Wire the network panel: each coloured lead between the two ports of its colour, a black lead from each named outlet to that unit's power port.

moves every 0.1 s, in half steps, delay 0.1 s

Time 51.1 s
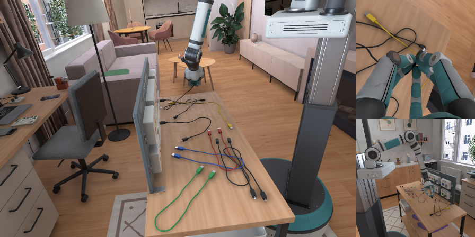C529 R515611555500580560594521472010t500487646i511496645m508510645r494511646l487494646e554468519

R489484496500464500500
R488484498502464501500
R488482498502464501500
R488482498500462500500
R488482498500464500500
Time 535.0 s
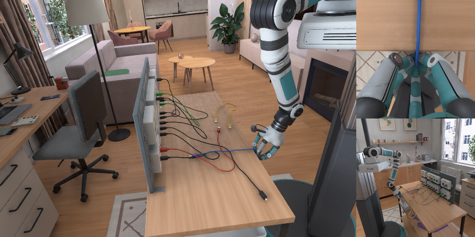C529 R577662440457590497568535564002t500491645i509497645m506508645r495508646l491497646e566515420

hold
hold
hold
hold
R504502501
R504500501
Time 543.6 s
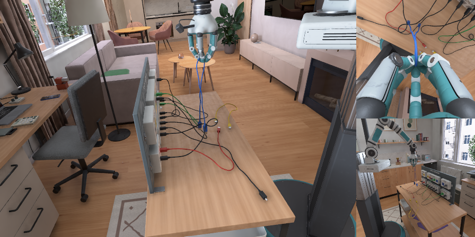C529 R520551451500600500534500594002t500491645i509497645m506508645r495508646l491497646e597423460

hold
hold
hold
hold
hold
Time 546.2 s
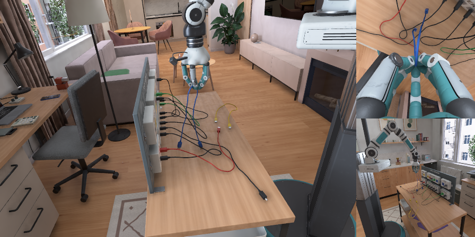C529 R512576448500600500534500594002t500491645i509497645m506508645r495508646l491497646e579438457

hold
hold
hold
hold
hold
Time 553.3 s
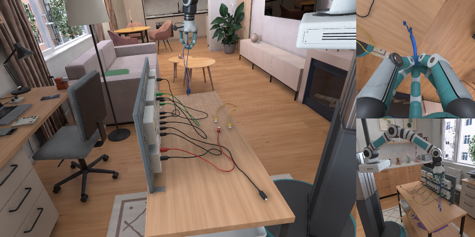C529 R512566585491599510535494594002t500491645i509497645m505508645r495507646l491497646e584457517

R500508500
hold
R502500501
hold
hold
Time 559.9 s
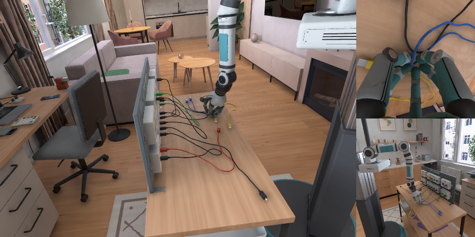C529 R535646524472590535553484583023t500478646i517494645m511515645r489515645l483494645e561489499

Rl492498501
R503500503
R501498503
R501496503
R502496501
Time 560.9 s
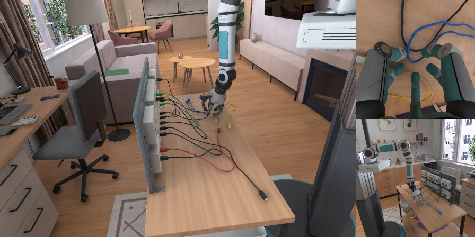C529 R535643525472590534553484583044t500470646i528491647m517524646r482524646l472491647e561487500

R503466503
R502460507
R501456509
R502458511
R503474510
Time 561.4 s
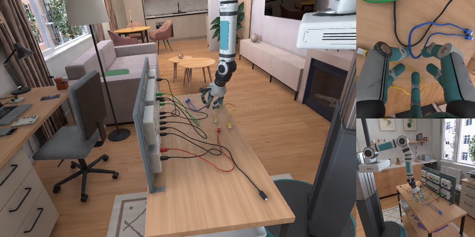C529 R535632526472590534553484583044t500470646i528491647m517524646r482524646l472491647e563477500

hold
hold
hold
R513482505499506502500t500503500i497501500m498498500r502498500l503501500
R523460513500514506500t500506500i495501500m496495500r504495500l505501500
R519448528502528511500t500504500m498496500r506493500l505502500
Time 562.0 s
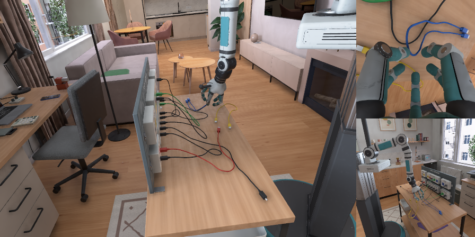C529 R536628528473590535554485583043t500471646i528491647m517524646r482524646l472491647e565472500

R510448542503542516500t500504500i495501500m498496500r503496500l505502500
R497454550502550518500t500504500i495502500m497496500r503496500l505502500
R485462554502552518500
R475470557502550518500t500508497i488504494m492490494r508489494l513504494
R469478557502550518500t500500501i499500500m499499500r500499500l501500500
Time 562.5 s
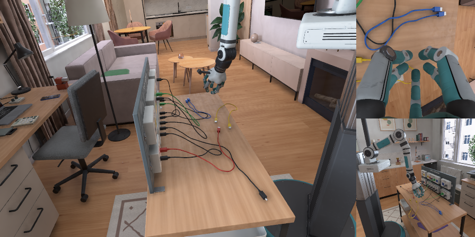C529 R537615539476585546583493556028t500478646i521493647m513518647r487518647l479493647e570463501

R462490557504550518500t500505498i492503496m495493496r505493496l509503496
R455502554504550518500t500513493i482506489m490485490r510486490l518506489
R445522550504550518500t500499501i503499502m502503502r498503502l496499502
R437542545502548518500t500494503
R436560536503540516500r494508505
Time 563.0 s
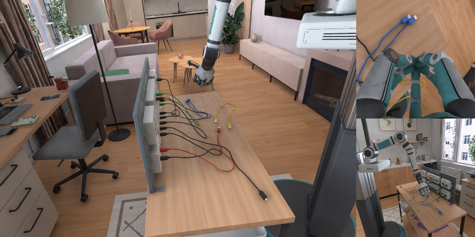C529 R525614555486580558599509511007t500487643i509496641m507509642r494509642l491496642e567470502

R438570524502532513500
R447574512501522509500
R453570506502514507500
R465560502i501500500
R475548499
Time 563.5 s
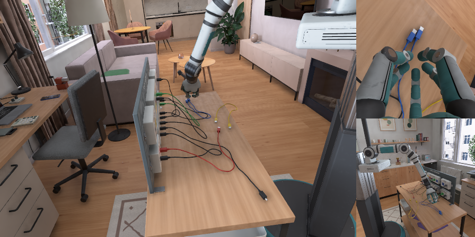C529 R509632561495579561597519484025t500480646i519494647m512516646r488516647l481494647e560496501

R487526500
hold
R502500501
hold
R502502505
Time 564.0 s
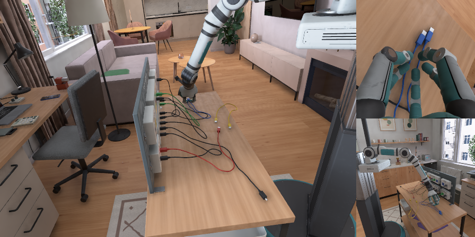C529 R505638561495579562597519484025t500479646i519494647m512517646r488516647l481494647e560505500

R499508519
R498516533
R499524542498498499500
R500526547
R498530540500498500500
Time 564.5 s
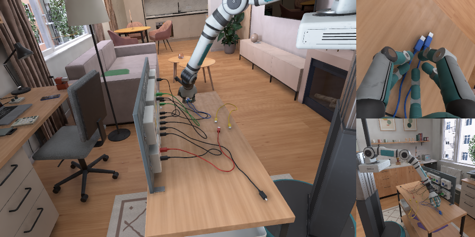C529 R504640566495579561597519484025t500479646i519494647m512517646r488516647l481494647e562510503

R500530530
R500524517
R501518509
R502510505
hold
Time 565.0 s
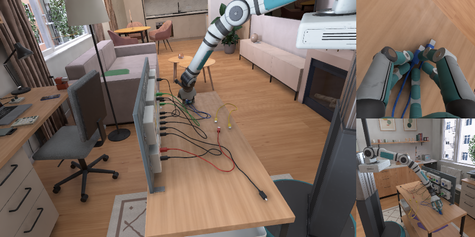C529 R503647574494579561597519485024t500479646i519494647m512517646r489516646l482494646e565521505

Rl498500501
Rt500502500i498500500m499499500r499499501l500500501
Rt500505500i495501500m498496500r501497501l503501501
Rr502496501l503502501
Rt500504500i496502500m497496500r501497500
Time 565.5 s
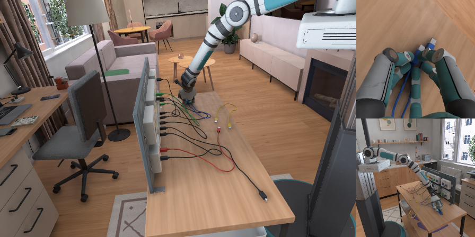C529 R504648574494579561597518485019t500483647i517494647m511515647r491514646l484494646e565521505

Rt500503499i495502498m497496498r502496498l504502498
Rt500503498i495502497m497496497r502495497l505502497
Rt500503499
R502500501t500502499m498498499
R502498501
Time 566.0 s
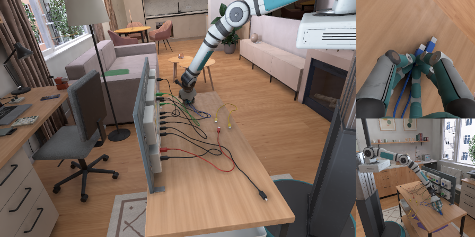C529 R504648574494579561597519485011t500486646i511496645m508510644r493512646l488494646e565521505

R502496501
R502494501
R502490501
R502486501
R502482501
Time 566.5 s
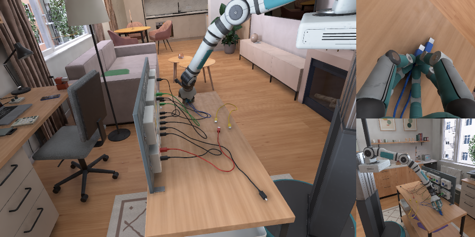C529 R504646574494579561597519485010t500487645i511496644m507510645r493512646l488494646e565519505

R502478501
R502472501
R503470499
R503480499
hold
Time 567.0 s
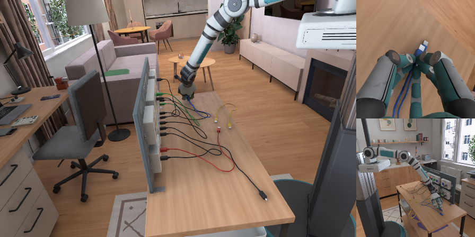C529 R503639574494579561597519485010t500487645i511496644m507510645r493512646l488494646e564512506

R504502501
hold
R504498499
R510482495
R519462490500498500500
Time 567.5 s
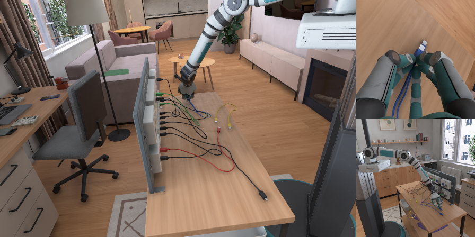C529 R504638574494579561597519485010t500487645i511496644m507510645r493512646l488494646e564510506

R526448482500490500500
R534440472499480502500
R536436460499470502500
R537436452499466502500
R535440445502464501500
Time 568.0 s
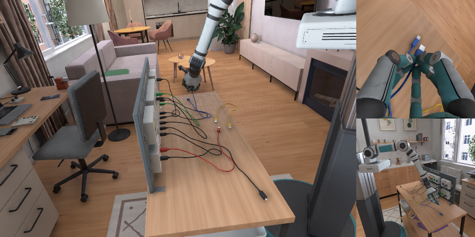C529 R511623566482579559598520503010t500487645i511496644m507510645r493512646l488494646e564487506

R531446443502464501500
R526452441499462502500
R521458442499462502500
R515462442499464502500
R510466442499464502500
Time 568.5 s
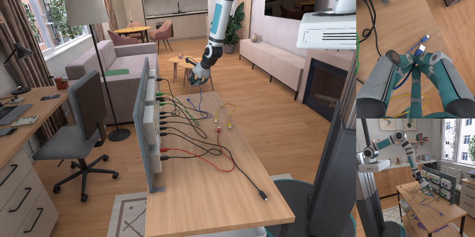C529 R517608550462578550591521536010t500487645i511496644m507510645r493512646l488494646e569466503

R505468444499462502500
R503472446499462502500
R498474446501462503500
R494478447501462503500
R489480449499462502500
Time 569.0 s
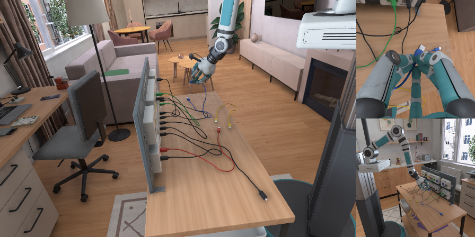C529 R517601535447577536575522562010t500487645i511496644m507510645r493512646l488494646e574455500

R484482451499462502500
R479486452499464504500
R472488454499464504500
R465490455499462502500
R459494460499462502500
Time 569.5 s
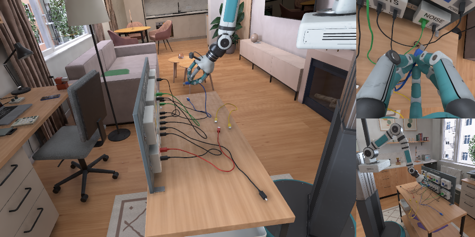C529 R510595520436576513545523586010t500487645i511496644m507510645r493512646l488494646e576451499

R450498461499462502500
R439500463501464503500
R429502466499478502500
R425504471499492502500
R431504479
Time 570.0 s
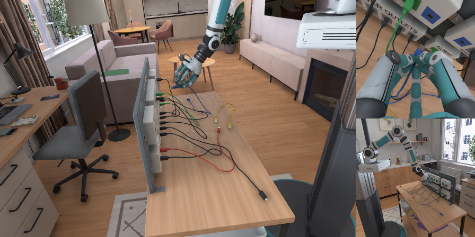C529 R492595509434575495520524595010t500487645i511496644m507510645r493512646l488494646e572455496

R442504485
R456504492
R469502497
R485502499
hold
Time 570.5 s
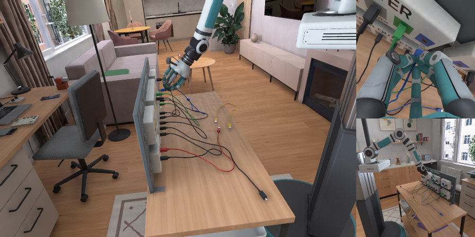C529 R479596506434575495520524595010t500487645i511496644m507510645r493512646l488494646e567461492

hold
hold
hold
R497500501
R494500500
R496500499
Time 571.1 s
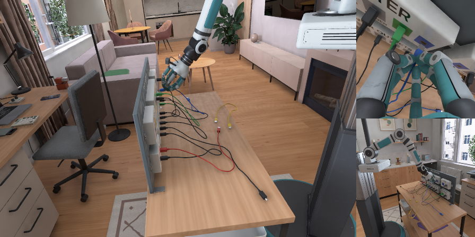C529 R478596506433574495519524595010t500487645i511496644m507510645r493512646l488494646e567461492

R500500500
hold
hold
R500500500508500501500
R499500497515500501500
R499500497
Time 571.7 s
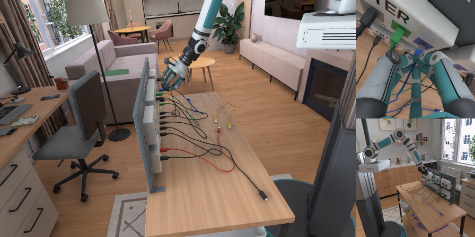C529 R477596506433574496520523595010t500487645i511496644m507510645r493512646l488494646e566461491

R498500499
hold
hold
R500500500
R498502499501500503500
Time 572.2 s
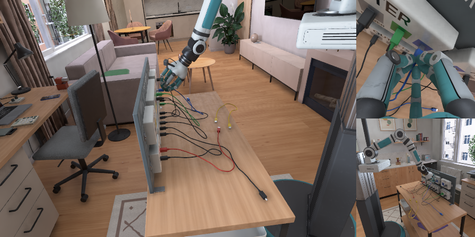C529 R476596506433574500519518597010t500487645i511496644m507510645r493512646l488494646e566461490

R500502500498498516500
R502500501495496530500
R503500503495498537500
R502500505495498538500
R505502504495496538500
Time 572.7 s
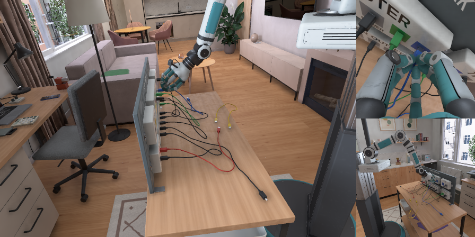C529 R476596505423564498515522596010t500487645i511496644m507510645r493512646l488494646e565465493

R505502504495496537500
R499502502496498522500
R494500500
R491498501
R491500501499500502500
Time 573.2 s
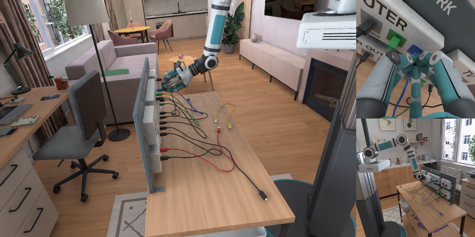C529 R476595506409541494506528596010t500487645i511496644m507510645r493511645l488494645e563474497

R489500500l503503499
R485498499
R483498500
R481496499
R483498500
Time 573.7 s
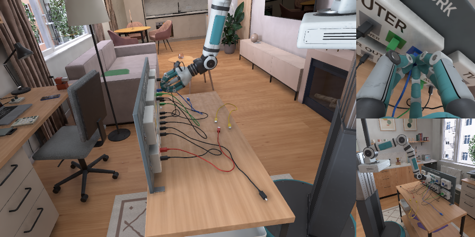C529 R475595506409541493506529596010t500487645i511496644m507510645r493512645l488495646e563475497

R483496500
hold
hold
hold
hold
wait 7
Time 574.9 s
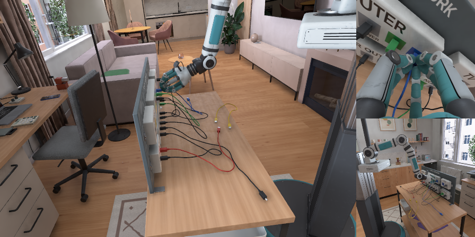C529 R474595506409542493506529596010t500487645i511496644m507510645r493512646l487495646e563475497

R487498502
R491498501
R496498501
R499498502
R504500501
R508500501
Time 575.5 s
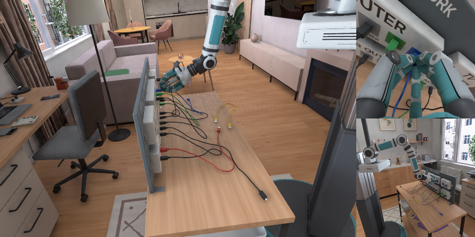C529 R474595506409541493506529596010t500487645i511496644m507510645r493512646l487495646e563474497

R510498502t500499500i501500501m501501500r500498499l501501499
R510494502t500495501i505498502m503504501r497502501l496500500
R508492501t500493501i508498502m505506502r495505501l493498501
R508492503t500494501r496506501l493498501
R512488502m503504501
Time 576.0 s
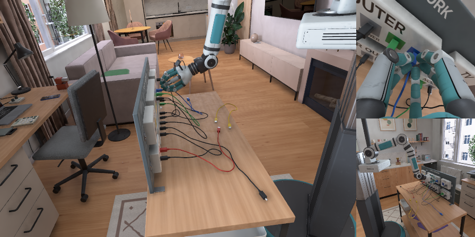C529 R475594506409541493506528596019t500482646i516495646m510514646r490514646l484495646e563473497

R518480502m501502500
R529474502i501499500
R542472502
R552472504
R557476506
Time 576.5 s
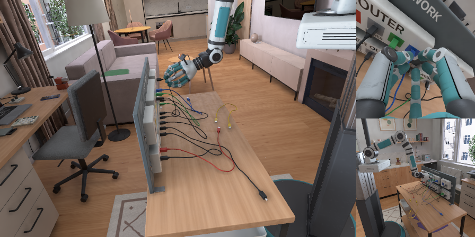C529 R483587506409541494506528596025t500480646i519494646m512516646r488517646l481494646e567466498

R554482505
R544488503
R525494503
R510498502
hold
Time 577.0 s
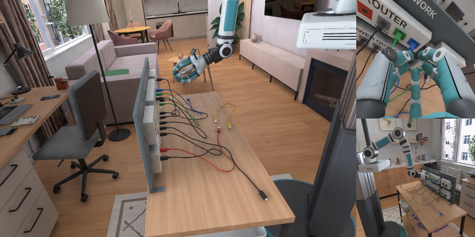C529 R493583507409541494506528596025t500480646i519493646m512517646r488517646l481494646e571460501

hold
R517490511499508497500
R532482522498516495500
R539490540493530491500
R535510555490544488500
R527530567490550486500
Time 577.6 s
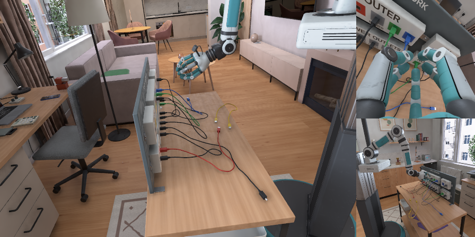C529 R498581512410544504519531593025t500480646i519493646m512517646r488517646l481494646e574455500

R522544574490550486500
R519552577488550485500
R516558578488548485500
R514560578490548486500
R513564575490546486500
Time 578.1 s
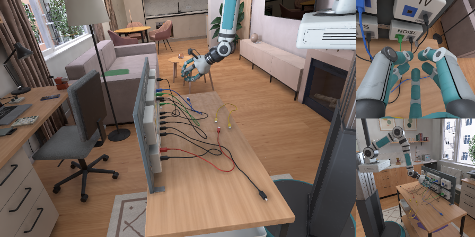C529 R504593533427558536561534571025t500480646i519493646m512517646r488517646l481494646e571459500

R509566574490546486500
R509568574492546487500
R508570571492544487500
R507572569490542486500
R505570562490540488500
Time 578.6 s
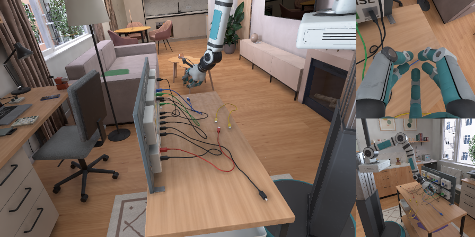C529 R508611553454569556589529536025t500480646i519493646m512517646r488517646l481494646e566472503

R504566553493538489500
R503566544493534489500
R503566537493534491500
R504564529494528494500
R506558517495516496500
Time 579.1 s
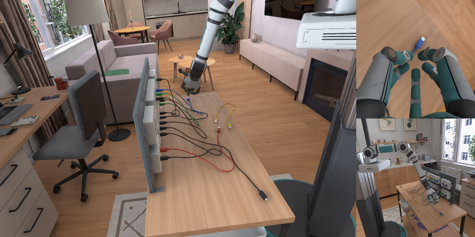C529 R509630567483577561598521501025t500480646i519493646m512517646r488517646l481494646e563493506

R505542508499506497500
R503518503
hold
hold
hold
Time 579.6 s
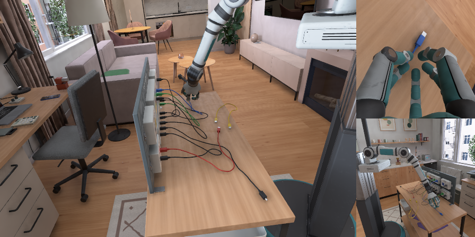C529 R509638570489579561598518494025t500480646i519493646m512517646r488517646l481494646e563503507

R500508517
R497516533499502502500
R494524540
R493526542
R496528535
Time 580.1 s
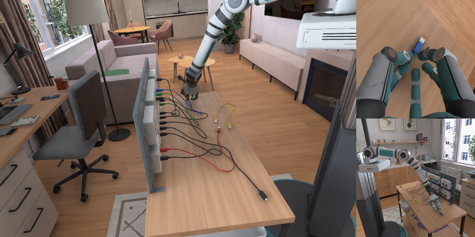C529 R508641575489579560598519493025t500480646i519493646m512517646r488517646l481494646e565509509

R497528525
R496524516
R498518510
hold
R504506501
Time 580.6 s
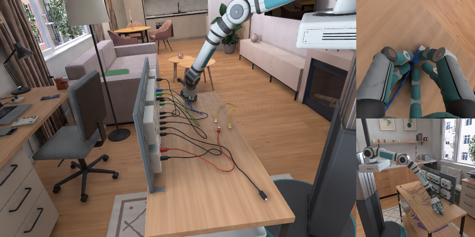C529 R507648582489579560598519493024t500480646i519493646m512517646r490516646l482494646e568519510

Rt500502500i499501500m499499500r499500501l499500501
Rt500505500i496502500m497496500r501497501l502501501
Rl502501501
Rt500504500i495501500m497496500r501497501l503502501
Rt500502499i496501498m498497498r501498499l502501499
Rt500503498i495501497m497496497r501496498l503502498
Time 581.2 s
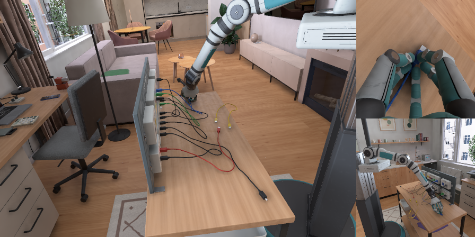C529 R507648582489579560598519493015t500484647i516495647m509513647r492513646l486494646e568520510

Rt500503499i496501498r501496498l503502498
R502500501m498498499r501497499
R502498501
R502494501
R502494501
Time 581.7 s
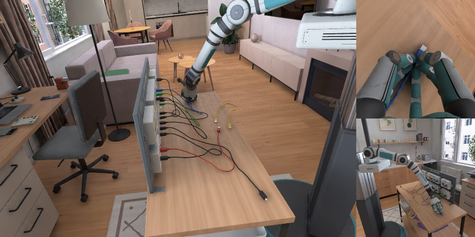C529 R507648582489579560598519493011t500487646i512496645m507511645r493512646l487495645e568520510

R502490501l503502499
R502486501
R502480501
R503478499t500502499m499498499
R503472499
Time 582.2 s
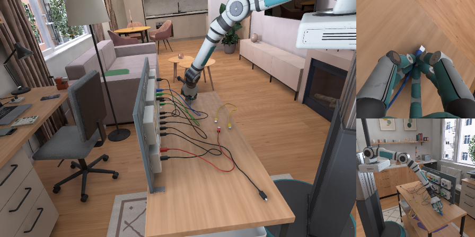C529 R507645582489579560598519493010t500487646i512496645m507510645r493512646l488495646e567516511

R503470499r501497499
R502480501
hold
hold
hold
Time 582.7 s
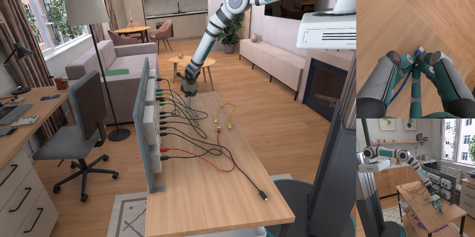C529 R507639582489579560598519493009t500488646i512496645m507510645r493512646l488495646e567509511

hold
R512482496
R523462489
R530446483504490501500
R535440474506478502500
